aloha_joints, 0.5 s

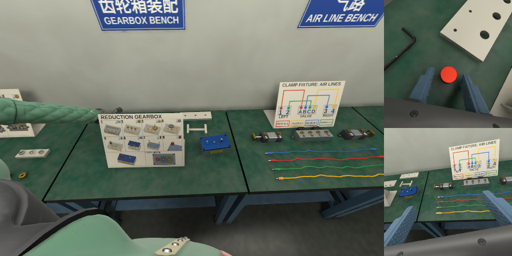R joints -14 47 68 135 -81 92 -10, 422 -581 1373, 77 39 -50, 46 -89 1, 110. L joints 80 76 -122 89 -39 24 -77, 688 607 841, 42 -45 -79, -73 -68 0, 44. Torso joints 835. Base. Head 16 47. Camera 135 23 1594, 65 19 -73, 28 -96 0
[1.400, 1.330, -2.124, 1.560, -0.680, 0.422, -1.351, 0.40, -0.238, 0.815, 1.186, 2.355, -1.422, 1.602, -0.178, 1.00, 0.835, 0.000, 0.000, 0.000, 0.279, 0.820]

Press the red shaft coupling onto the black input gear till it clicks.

[1.397, 1.313, -2.123, 1.555, -0.681, 0.412, -1.340, 0.40, -0.238, 0.815, 1.187, 2.355, -1.422, 1.603, -0.178, 1.00, 0.835, 0.000, 0.000, 0.000, 0.278, 0.820]
